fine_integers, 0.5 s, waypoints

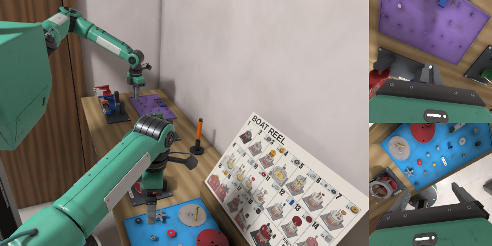R 517 -256 999, 0 0 -100, 0 -100 0, 110. L 397 571 907, 0 1 -100, 58 -81 0, 8. Base. Camera 530 -764 1536, 9 86 -50, 100 -6 8
51702,-25561,99868,-31415,5,38,11000,39721,57083,90727,-29866,-9563,-97,790,0,0,0

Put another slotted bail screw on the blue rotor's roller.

51742,-25570,99850,-31401,4,40,11000,28442,53556,96188,-27803,-14570,-53,0,0,-5,-5
